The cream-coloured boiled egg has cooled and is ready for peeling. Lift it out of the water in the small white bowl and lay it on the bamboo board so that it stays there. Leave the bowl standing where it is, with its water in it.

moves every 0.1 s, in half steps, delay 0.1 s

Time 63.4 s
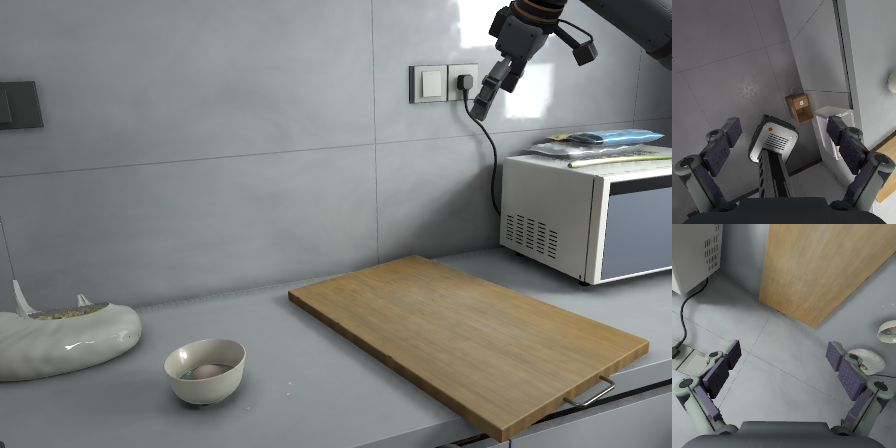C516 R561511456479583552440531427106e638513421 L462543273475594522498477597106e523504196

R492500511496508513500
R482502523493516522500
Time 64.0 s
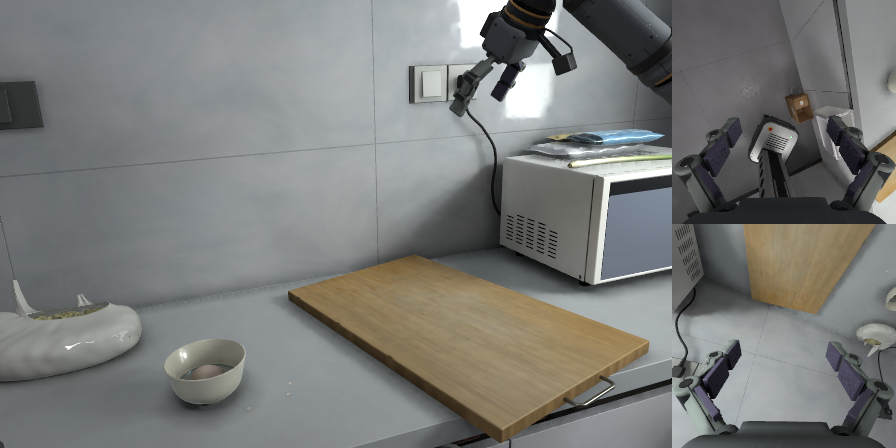C516 R554513464468581549422506438106e631522426 L462543273475594522498477597106e524504196

R436528560468548555500e437566526 L503500496
R425538564460554559500e421576525
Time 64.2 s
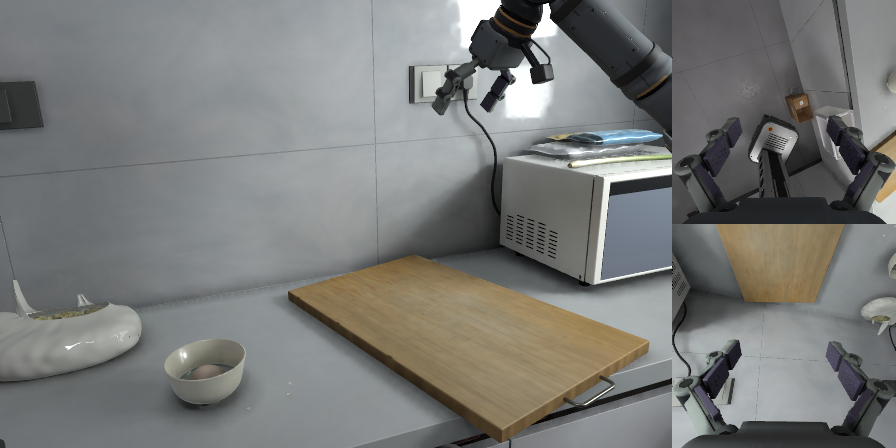C516 R550515468463580547416492447106e629524427 L462543273475594522498477597106e524504196

R412552561453558558500e409580520
R399566557446562557500e398582512
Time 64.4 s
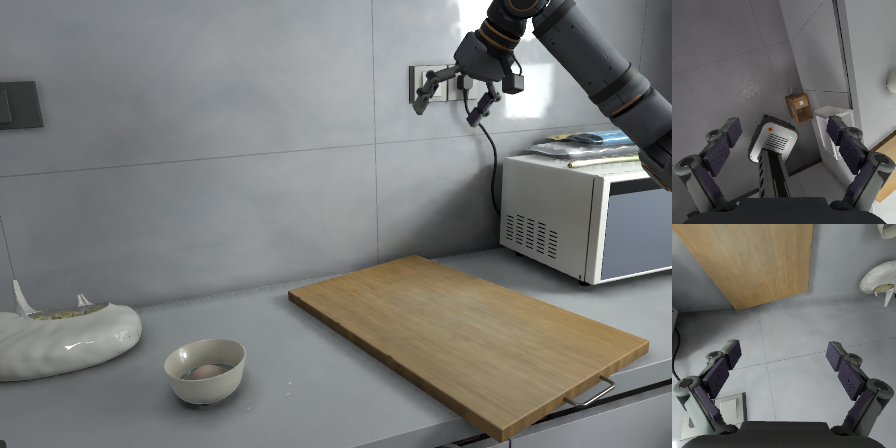C516 R541520476454579542412465469106e618535430 L462543273475594522498476597106e523505196

R385578548443564554500e388580501
R374590536438566550500e379578493
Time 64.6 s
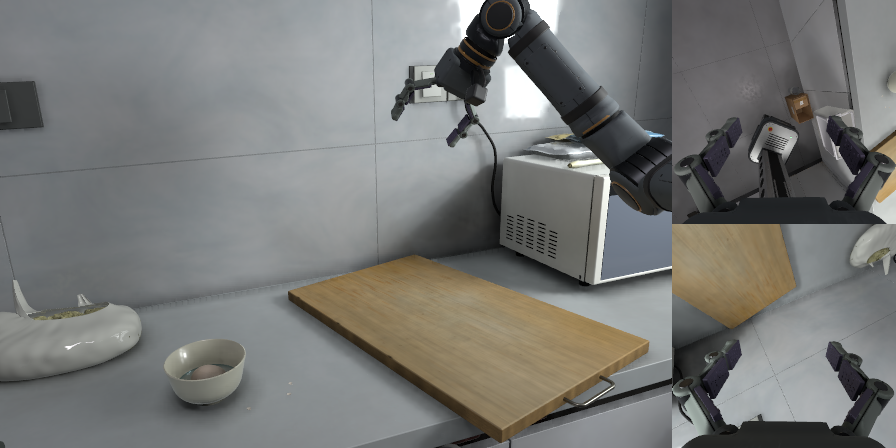C516 R531527481448577537416446495106e608542431 L462543273475594522498477597106e523505196

R362600517434566543500
R351608494432564538500
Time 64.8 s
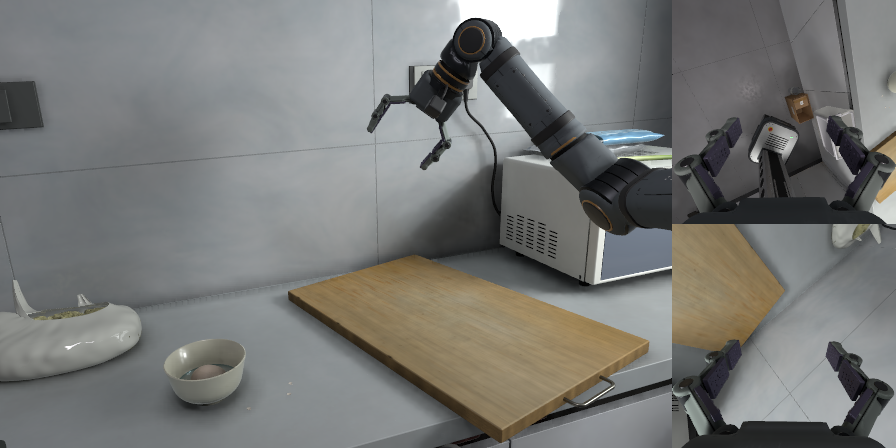C516 R519536483444577531426437523106e596549429 L462543273475594522498477597106e523505196

R340614470431562531500
R335616446431560524500
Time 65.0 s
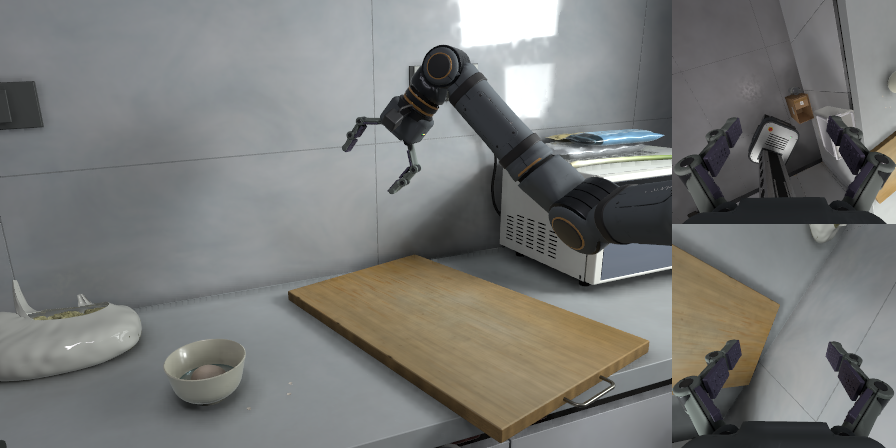C516 R505546482442578525439439551106e584554426 L462543273475594522498477597106e523505196

R334612423434556516500
R339604401439550509500
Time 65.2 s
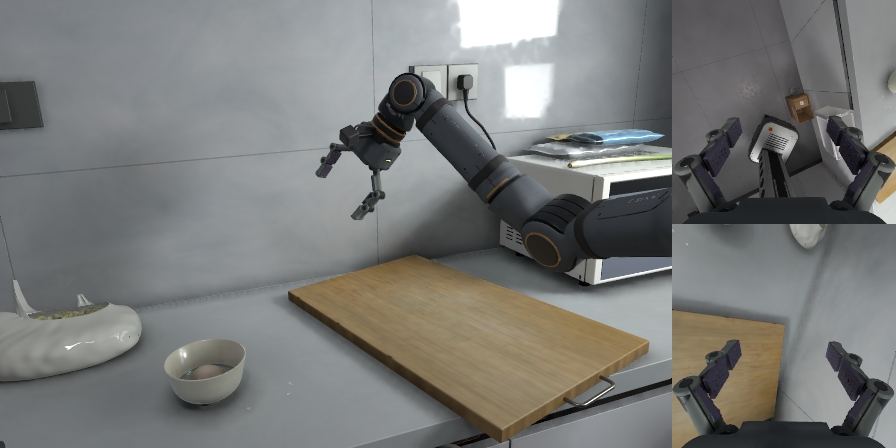C516 R494554478441579520450446568106e579556423 L462543273475594522498477597106e523505196

R346596381444546504500
R358586368451542501500
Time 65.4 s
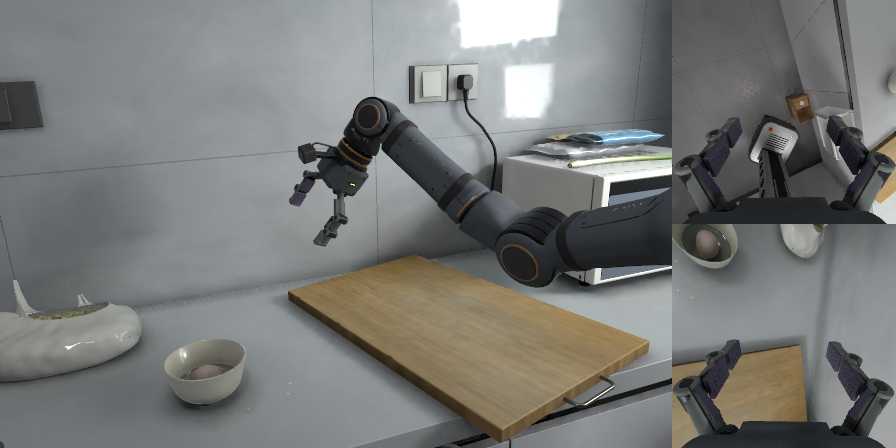C516 R479564469442581513463460584106e567559417 L462543273475594522498477597106e523505196

R370574362456536498500
R386562363463532494500
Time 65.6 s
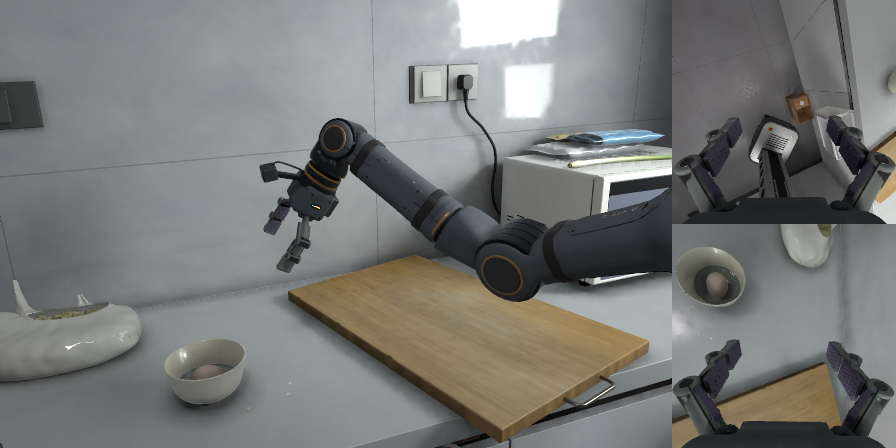C516 R463574454444583507477477594106e554561406 L462543273475594522498477597106e523505196

R404550367468526494500
R421540377474522493500
